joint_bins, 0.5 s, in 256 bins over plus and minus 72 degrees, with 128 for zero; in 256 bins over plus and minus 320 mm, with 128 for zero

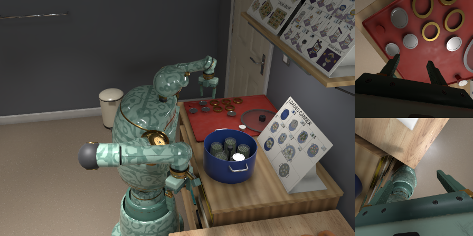R joints 66 136 -38 141 -87 101 -168, 229 -419 195, 0 0 -100, -48 -88 0, 110. L joints 131 106 -97 124 153 -143 144, 313 482 135, 0 -2 -100, 92 -38 1, 68. Torso joints 231. Base. Camera 319 -1267 1100, -9 83 -54, 99 10 -1

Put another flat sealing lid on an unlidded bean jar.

128 128 128 128 128 128 128 255 120 143 121 107 93 152 77 158 128 128 128 128
